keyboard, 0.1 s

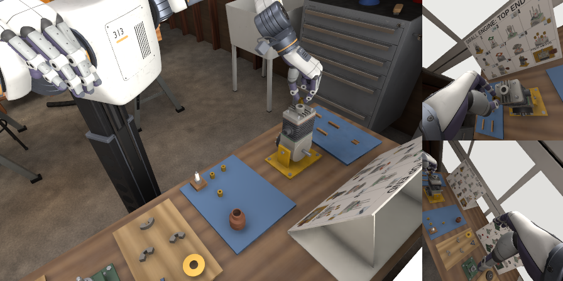R -240 173 363, 0 100 0, 91 0 -41, 96, tips 15 -12 123, 21 106 124, 4 106 125, -13 107 122, -28 104 102. L 210 448 653, 0 100 1, -84 -1 54, 2, tips 16 -35 124, 16 -59 125, 7 -44 69, -9 -40 61, -21 -40 55. Base. Camera 668, -7 67 74, 99 10 0

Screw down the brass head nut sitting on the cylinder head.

L> f1 e9 x2 little 0 0 -1
